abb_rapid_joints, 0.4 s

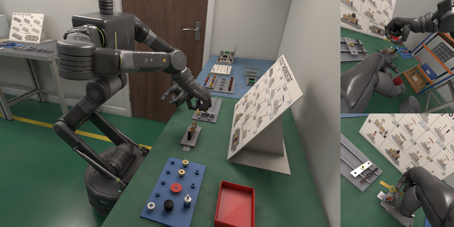R joints 101 58 -104 110 65 -54 52, 519 -232 81, -3 4 -100, 98 18 -3, 0, tips 17 35 106, 19 55 108, 6 44 68, -10 41 61, -21 40 55. L joints 54 27 -81 104 75 -9 60, 368 -153 70, -42 -88 -21, -90 43 0, 19, tips 15 -23 125, 15 -71 125, 6 -44 74, -10 -40 66, -21 -39 60. Torso joints 254. Base. Camera 628 -962 491, -25 83 -50, 95 30 1
T_ROB_R: MoveAbsJ [101.0,58.0,-104.3,109.5,64.6,-54.0,51.8], vmax, fine, tool0;
T_ROB_R: g_MoveTo 0.0;
T_ROB_R: Set_thumb [17.5,35.5,106.2];
T_ROB_R: Set_index [18.7,54.9,108.1];
T_ROB_R: Set_middle [6.4,43.6,68.4];
T_ROB_R: Set_ring [-9.6,40.8,60.9];
T_ROB_R: Set_little [-21.4,40.3,55.1];
T_ROB_L: MoveAbsJ [53.6,27.1,-81.1,104.2,75.1,-8.7,60.1], vmax, fine, tool0;
T_ROB_L: g_MoveTo 19.4;
T_ROB_L: Set_thumb [14.7,-22.9,124.7];
T_ROB_L: Set_index [15.1,-70.8,125.3];
T_ROB_L: Set_middle [6.5,-43.8,74.4];
T_ROB_L: Set_ring [-9.7,-40.2,66.3];
T_ROB_L: Set_little [-21.5,-39.2,60.1];
Set_torso [253.6];
Set_base [0.0,0.0,0.0];

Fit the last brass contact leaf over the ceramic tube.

T_ROB_R: MoveAbsJ [101.2,63.1,-106.6,110.5,59.8,-57.2,61.3], vmax, fine, tool0;
T_ROB_R: g_MoveTo 0.1;
T_ROB_R: Set_thumb [17.4,36.6,105.5];
T_ROB_R: Set_index [18.6,53.2,107.2];
T_ROB_R: Set_middle [6.4,43.5,68.3];
T_ROB_R: Set_ring [-9.7,41.0,60.8];
T_ROB_R: Set_little [-21.1,40.3,55.0];
T_ROB_L: MoveAbsJ [53.5,27.1,-81.0,104.2,75.2,-8.7,59.9], vmax, fine, tool0;
T_ROB_L: g_MoveTo 19.8;
T_ROB_L: Set_thumb [14.5,-22.9,124.7];
T_ROB_L: Set_index [14.4,-70.9,125.4];
T_ROB_L: Set_middle [6.4,-43.8,75.1];
T_ROB_L: Set_ring [-9.7,-40.9,65.9];
T_ROB_L: Set_little [-21.3,-39.2,60.4];
Set_base [-0.1,0.1,0.0];
